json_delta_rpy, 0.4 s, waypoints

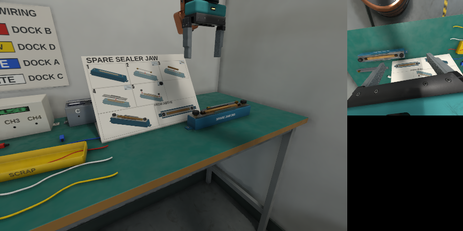R 586 97 271, 0 0 -100, 0 100 0, 110. Camera 230 461 278, 76 -54 -37, -58 -81 -1

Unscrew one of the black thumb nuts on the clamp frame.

{"arm": {"position": {"x": 5.1, "y": -2.9, "z": -15.1}, "rotation": {"roll": 0.0, "pitch": 0.0, "yaw": -11.0}, "grip": 0.56}}
